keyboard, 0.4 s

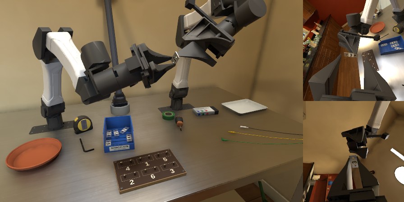R 50 86 485, 92 -34 20, -39 -77 51, 19. L 88 44 515, -73 46 -50, -8 67 74, 66. Camera 407, 0 38 93, 100 0 0

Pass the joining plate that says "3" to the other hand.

R> a8 r6 w8 k4 q2 l4 x3
